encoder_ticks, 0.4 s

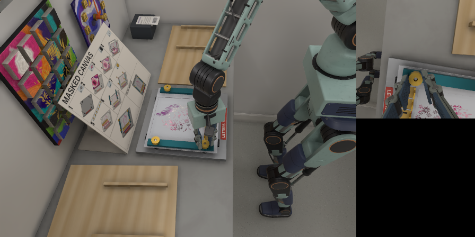R joints -10 41 29 104 -28 41 -61, 445 262 79, 0 1 -100, 91 41 0, 27. Torso joints 426. Base. Camera 429 731 799, 13 -61 -78, -99 -13 -6
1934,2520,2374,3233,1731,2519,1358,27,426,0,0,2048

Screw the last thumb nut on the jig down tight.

1828,2491,2235,3235,1869,2491,1824,20,426,0,0,2048
